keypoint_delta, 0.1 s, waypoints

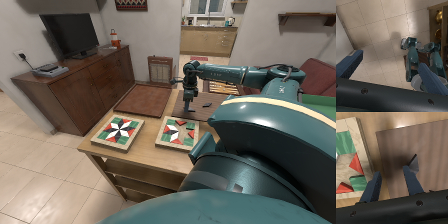R 99 402 520, -2 100 0, 15 0 99, 43. L -436 89 -244, 0 100 0, 64 0 77, 110. Base. Head -50 40. Camera 468, 0 64 77, 100 0 0

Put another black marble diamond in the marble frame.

R525517536501500503499499503 L500501500 B500500500 E501500
